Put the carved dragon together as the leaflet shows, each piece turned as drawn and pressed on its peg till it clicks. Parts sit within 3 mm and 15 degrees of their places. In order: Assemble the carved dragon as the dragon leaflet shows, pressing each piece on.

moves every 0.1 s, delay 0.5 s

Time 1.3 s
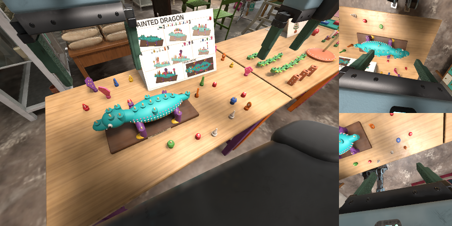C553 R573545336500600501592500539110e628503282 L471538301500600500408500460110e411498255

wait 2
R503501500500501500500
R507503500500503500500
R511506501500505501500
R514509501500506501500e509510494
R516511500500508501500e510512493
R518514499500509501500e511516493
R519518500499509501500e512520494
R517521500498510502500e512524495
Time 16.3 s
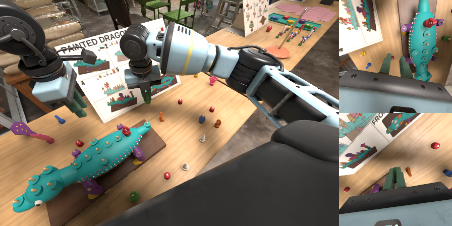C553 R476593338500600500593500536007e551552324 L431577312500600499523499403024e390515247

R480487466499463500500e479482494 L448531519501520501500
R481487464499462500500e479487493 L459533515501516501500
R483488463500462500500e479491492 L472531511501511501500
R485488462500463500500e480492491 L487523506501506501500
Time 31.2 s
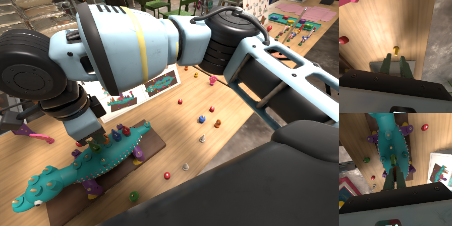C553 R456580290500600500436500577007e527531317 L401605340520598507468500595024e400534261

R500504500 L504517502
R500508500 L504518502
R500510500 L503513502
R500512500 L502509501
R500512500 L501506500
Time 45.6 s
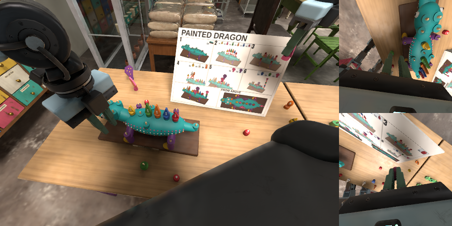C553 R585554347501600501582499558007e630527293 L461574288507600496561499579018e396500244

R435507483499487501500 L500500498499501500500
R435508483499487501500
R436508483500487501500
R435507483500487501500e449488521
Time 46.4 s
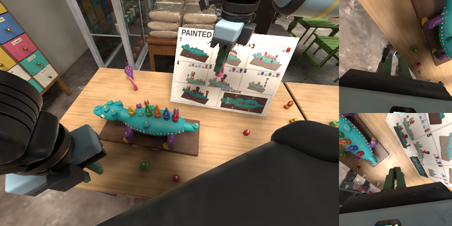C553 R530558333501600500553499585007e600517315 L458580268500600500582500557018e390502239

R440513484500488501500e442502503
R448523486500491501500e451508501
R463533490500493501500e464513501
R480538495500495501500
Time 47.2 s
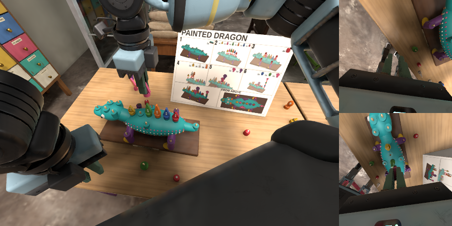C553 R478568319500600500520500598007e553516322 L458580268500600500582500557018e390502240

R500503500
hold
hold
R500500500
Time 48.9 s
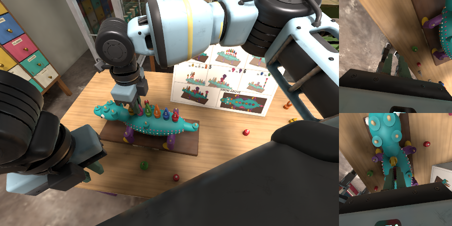C553 R475585319500600500519500598007e551524324 L458580268500600500582500557018e390502240

hold
R500500500
hold
hold
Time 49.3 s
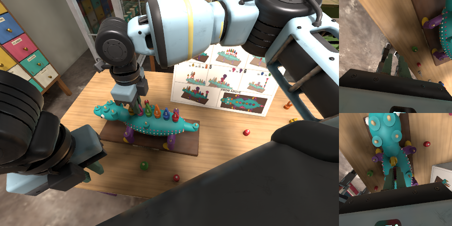C553 R475585318500600500519500598007e551524324 L458580268500600500582500557018e390502240

hold
R500500500500500500511
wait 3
R500499500 L501500500500500500518
R500490501 L510504501500505500500
R501478502 L522510502500513500500
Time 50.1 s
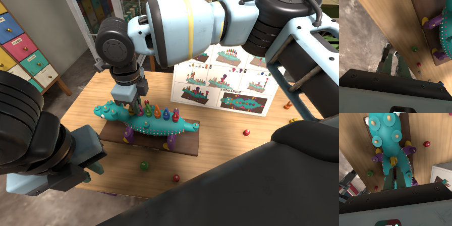C553 R475585318500600500519500598018e551524324 L458580268500600500582500557018e390502239

R504472509 L537517503500521500500
R508474518 L548523503501528500500
R513487532 L554526504501531500500e548514544
R517502543 L555527504500531499500e552517540
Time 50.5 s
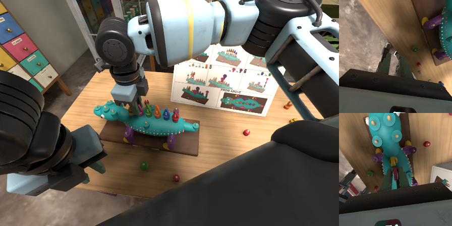C553 R475583318500600500519500598018e551524324 L460580268500600500583500555036e392502241

R516514539 L555529504500531499500
R510519525 L553530504500530500500
R504515512 L543529503500525499500
L530526502501518499500
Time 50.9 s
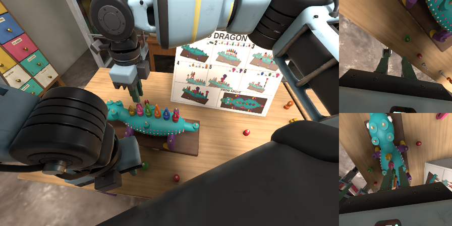C553 R478573326500600500519500598018e555520323 L479590270500600500598500520036e408507259

L516520501501510499500
R500500499 L506513500
L501507501
L500504501
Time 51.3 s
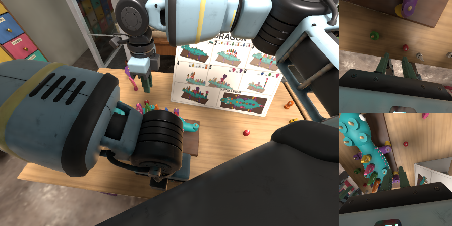C553 R483580338500600500519500598018e558525324 L501603271500600499597500477036e430517271

hold
hold
L500508501
L500516502
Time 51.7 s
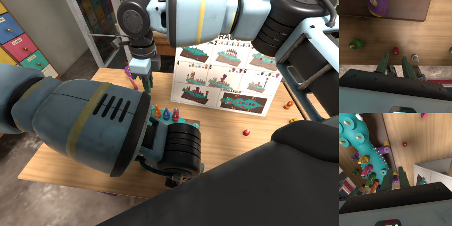C553 R483580338500600500519500598018e558525325 L505609271500600500595500468036e435521274

L500517501
L500513500e505505502
L500509500
L500506501500500500464
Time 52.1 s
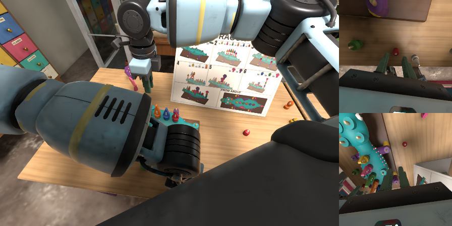C553 R483580338500600500519500598018e559525325 L505611272500600500595500468036e435523274

hold
L500500500
hold
L500498500
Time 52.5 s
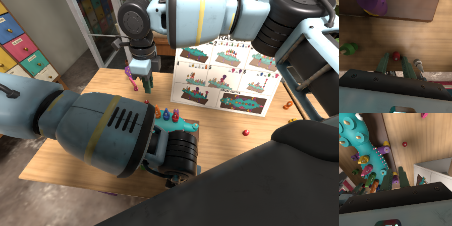C553 R483581339500600500519500598018e558525325 L505618273500600500595500468036e437527275

L498486504
L494473510
L487462521
L481457531500500501500
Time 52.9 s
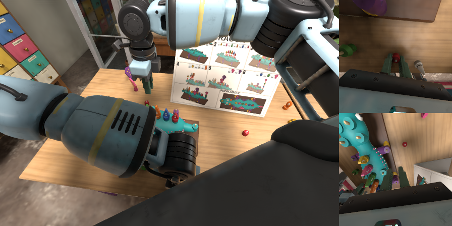C553 R483581339500600500519500598018e558526325 L505619272500600500595500468019e437528275

L481463531
L486475524
L492487514
hold
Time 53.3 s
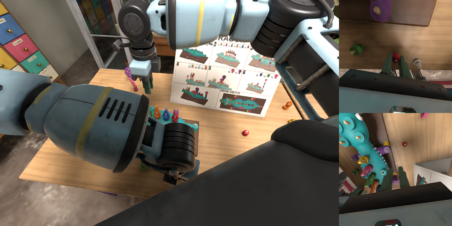C553 R483581339500600500519500598018e558526325 L502609277500600500595500468019e431522273

hold
hold
L500500500 B500501499
B500504495
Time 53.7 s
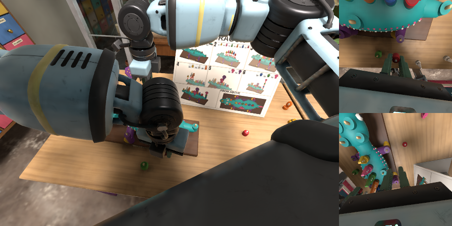C553 R483581339500600500519500598018e558526325 L496596288500600499595500468019e425517270

B501508489
B501512483
B501516478
B502520473
B502524467
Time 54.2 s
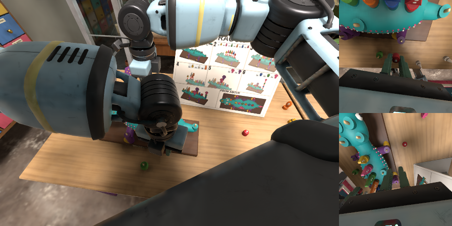C553 R483581339500600500519500598018e558526325 L496596288499600500595500468019e425517270

B502527463
B503530460
B504532456
B504534453
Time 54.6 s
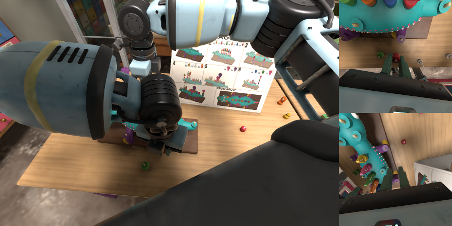C553 R483581339500600500519500598018e558526325 L496596288499600500595500468019e425517270

B504536450
B504537449
B504537448
B504537448
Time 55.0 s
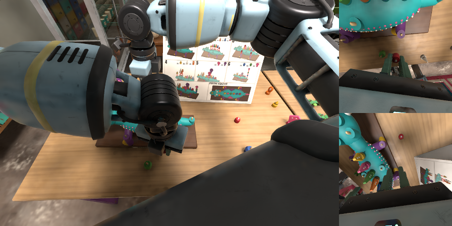C553 R483581339500600500519500598018e558526325 L496596288500600500595500468019e425517271

B504537449
B504537450
B504536451
B503533454
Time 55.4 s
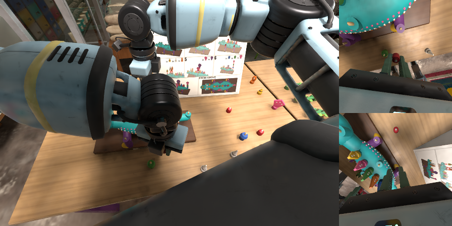C553 R483581339500600500519500598018e558526327 L496596288500600500595500468019e425517270

B503531457
B503529460
B503526464
B502523469
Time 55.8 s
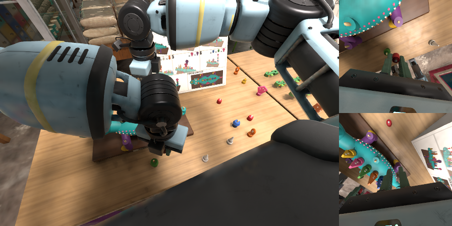C553 R483581339500600500519500598018e559526325 L496596288500600500595500468019e425517271

B501519474
B501515479
B501511484
B501507490
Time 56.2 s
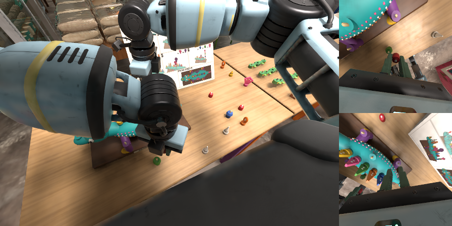C553 R483581339500600500519500598018e559526325 L496596288500600500595500468019e425517271

B500503496
hold
hold
hold
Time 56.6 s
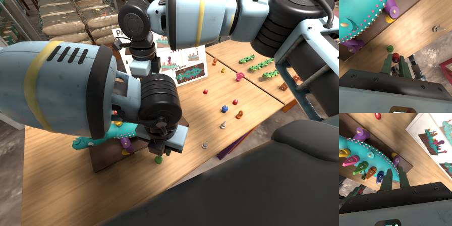C553 R483581339500600500519500598018e558526325 L496596288500600500595500468019e425517271

hold
R510494502500500500518 L484498503
R523489505500501500500 L466495507
R540493509500502500500 L449493510500501500500
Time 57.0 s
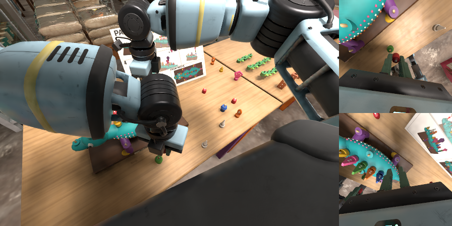C553 R483581339500600500519500598018e558526325 L496596288500600500595500468019e425517270

R555502511500503500500e552501497 L439493511
R563509512500503500500e559505493 L446496510500501500500
R564513513499503500500e556510490 L460500508
R564516513499503500500e553510486 L479504504
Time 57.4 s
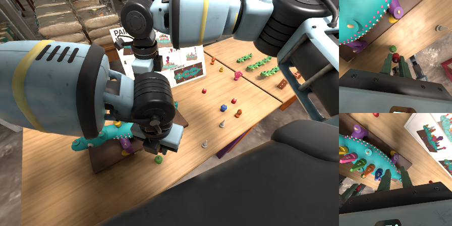C553 R486580339500600500519500598034e560525325 L491596289500600500595500468019e422517270

R563517513500503499500 L494505502
R563519512500502499500 L500506500
R563521512499502500500 L501504500
R562522513500503500500 L500503500
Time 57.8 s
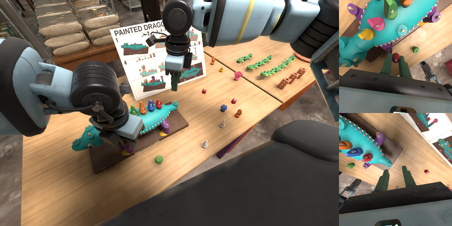C553 R513582345499600500524500597036e587527322 L466594293500600500594500467019e401517258

R561523513500503499500e535510476 L500501500
R560524512500503499500e531507476
R558525512500503500500
R547524509500502500500
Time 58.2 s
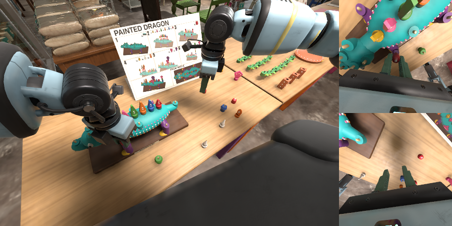C553 R541590350499600500527500596036e608533314 L465596293500600500594500467019e400519258

R534522507
R518517504500501499500
R506511501
R500506500
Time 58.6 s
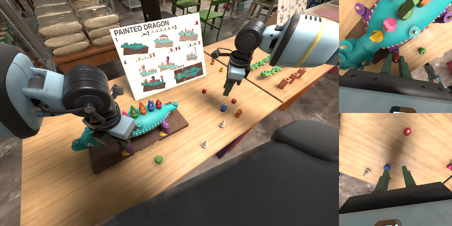C553 R567600356500600500531500595036e622537303 L465596293500600500594500467019e400519258

R499503500
hold
hold
hold
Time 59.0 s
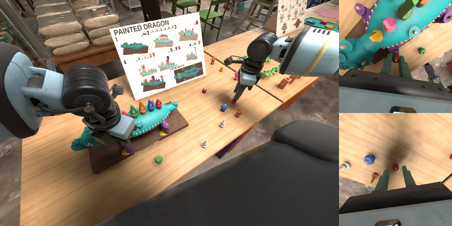C553 R577608357500600499533500594036e625540300 L465595293500600500594500467019e400518258

R500509500 L501503500
R500517500501500501500 L501507500
R501517499 L500510500
R501513499 L500511500e501503502
R500509500 L500511500e501503502
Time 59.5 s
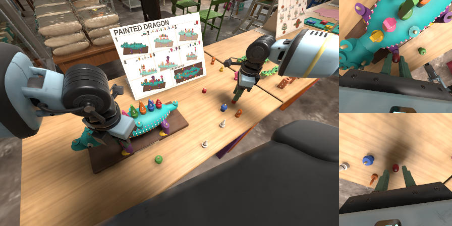C553 R577609357500600500533500594036e625540300 L465596293500600500594500467019e400518258

R499506500 L500511500e501504502
L500509500
hold
R500500501500500500464
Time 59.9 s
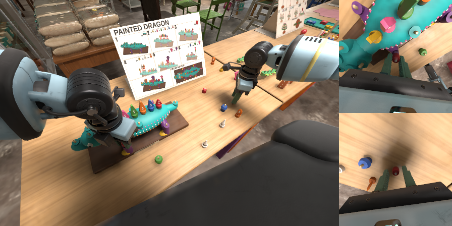C553 R577615357500600500533500594036e625541300 L465599293500600499594500467019e400520259

hold
hold
hold
hold
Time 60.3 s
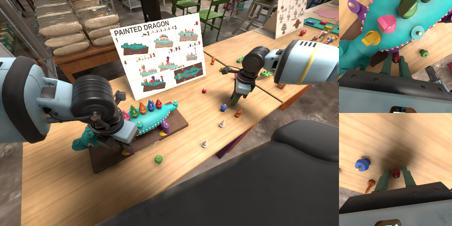C553 R577617358500600501533500594036e625542301 L465601294500600500594500467019e400521260

L500504500
L500501500
L500500500
hold
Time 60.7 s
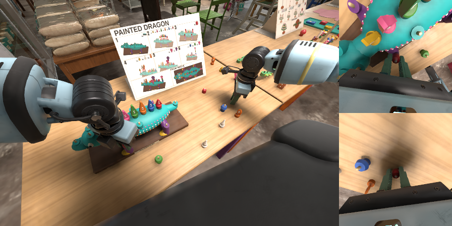C553 R577617358500600501533500594020e625542301 L465601294500600500594500467019e400521260

hold
R497486499 L500500500500500500510
R492471496500501500500 L500500500500500500508
R478462488500503500500
R464462480499505500500
R452467474499506499500e486488514
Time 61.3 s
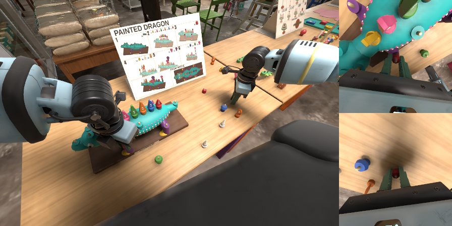C553 R577617358500600501533500594020e625542301 L465601293500600500594500467019e400521259

R447475471499507499500e482488517 L500500500
R445481469500507500500e477489520
R443485469500507500500e471489523 L500498500500500500509
R442488468499508500500 L500485500
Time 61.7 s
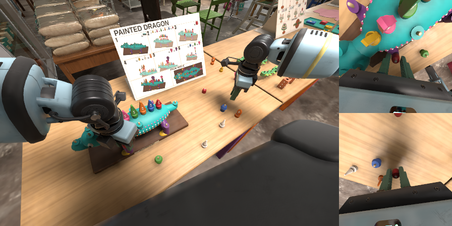C553 R567603353499600501537500593020e624539301 L465601293500600500594500467027e400521259

R442490468499508501500 L498470503500499500500
R442493468500507501500 L494455510500496500500
R443495468500507500500e450490522 L489447519500492500500e498489494
R443498469500508500500e446490519 L482453532500486500500e502480493
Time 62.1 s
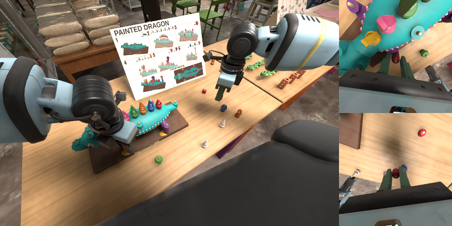C553 R547594341500600501545499589020e618535307 L465601293500600500594500467027e400521259

R445501470500508501500e446494515 L475467544500481500500e509480498
R455505475499506501500e454499510 L472485553500478500500
R469508483499504501500 L470506554500476500500
R485509492 L472526551500477500500
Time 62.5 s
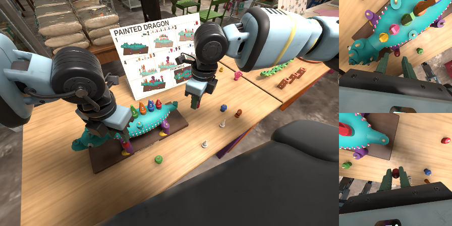C553 R518590325501600500556499583020e594530320 L462583298500600500596500473036e399515256

R495508498 L475540546500480500500
R500507500500500500500 L480553536501484501500
R501505501 L486558526501489501500
L492555515501494500500
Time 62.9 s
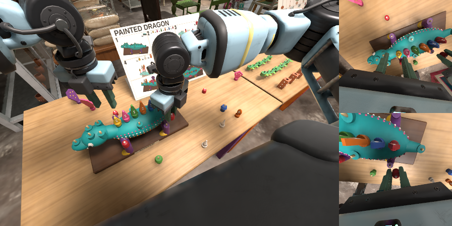C553 R499592314500600500563500577020e574529325 L451575319500600500600500504036e404512258

R500500500 L496547507501497500500
L499531502
L501517500
L500508500
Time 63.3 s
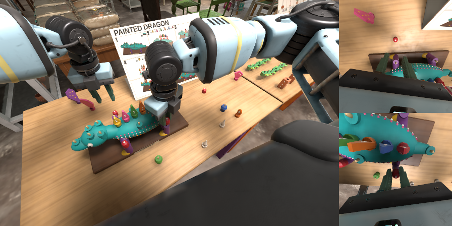C553 R498595314500600500564500577020e573530325 L442595335500600500596500528036e409526266

hold
L500501500
hold
hold
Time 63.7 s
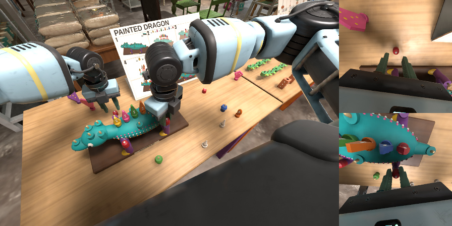C553 R498595314500600500564500577020e573531325 L441609337500600500595500531036e411534268

R499503500 L500509501500499500500
R499506500 L499517502
R499509500 L499517501
R500510500 L500513500
R500512500 L500509500
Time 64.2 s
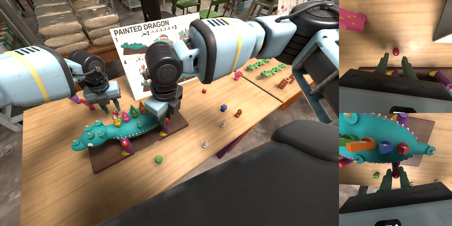C553 R498595314500600500564500577020e573531325 L441610337500600500595500531036e411535268

R500512500 L500506500
R500509500
L500501501499500500500
L500500501499500500464
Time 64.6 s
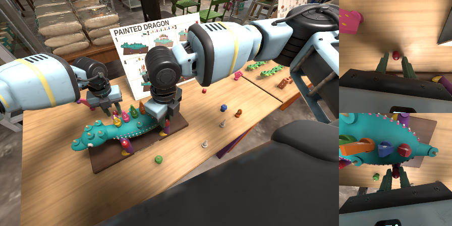C553 R497598314500600500564500577020e572532326 L441617337500600500595500531036e412539269

hold
hold
hold
hold
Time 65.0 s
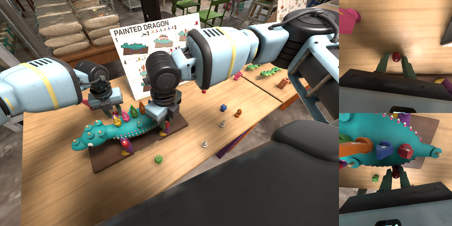C553 R497599314500600500564500577020e572534326 L440618337500600500595500531036e412540269

R500504500
R500502500
R500501500
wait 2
R500501500500500500510
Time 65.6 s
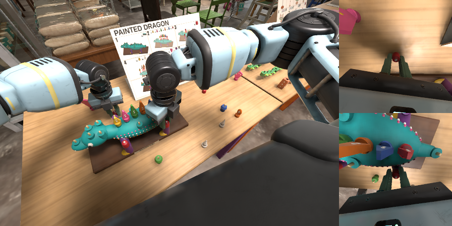C553 R497599314500600500564500577020e572534326 L440618337500600500595500531020e412540269

R500501500500500500507
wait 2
R501492500500500500509 L500494500
R501479501e502485498 L500482500
R505467507 L502467496500498500500
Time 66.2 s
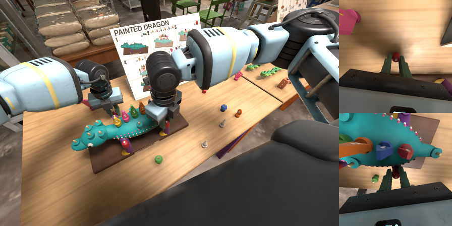C553 R497600314500600500564500577030e572534326 L441618337500600500595500531020e412540269

R511461517 L505456490500496500500
R521467528500501500500 L510455482500494500500
R530478539 L516458473500490500500
R536493546500501500500 L517472470499488500500e488472486
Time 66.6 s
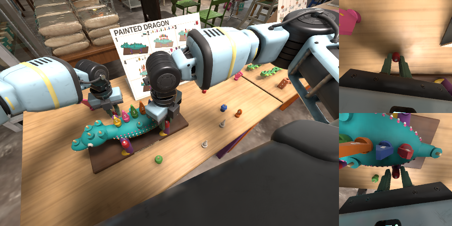C553 R497598314500600500564500577035e573531325 L440617337500600500595500531020e412538269

R537504549e528507493 L515488473499489500500
R537512548500501499500e525507493 L511500481499493500500
R537517549e520508495 L505504492
R536524547500501500500e516512495 L501508498
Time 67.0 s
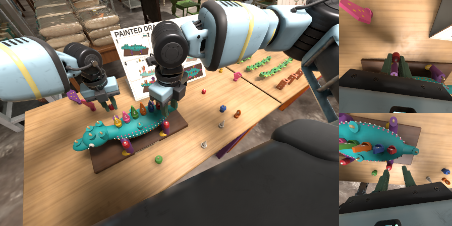C553 R504584324500600500564500577036e583527324 L444600332500600501592500539020e406526265

R535526546500502500500 L500506501
R534529545 L500504501
R534532544
R529531538501501500500
